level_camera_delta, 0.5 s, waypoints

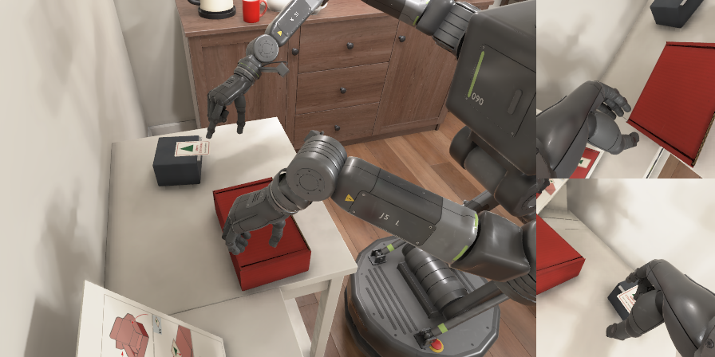R -109 537 757, -14 94 -30, -73 -31 -61, 55, tips 15 -1 125, 15 94 127, 6 44 74, -10 40 66, -22 39 60. L -16 526 409, 7 100 -1, 97 -7 -25, 36, tips 15 -22 125, 21 -72 125, 4 -73 125, -12 -73 122, -27 -75 109. Base. Camera 1444, 0 68 73, 100 0 0

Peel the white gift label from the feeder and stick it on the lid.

R492516522493520525489t500507500i500492499m500500500l500500500 L500500500500500500501t500500500i500500500m500500500r500499500l500499500 B500500500
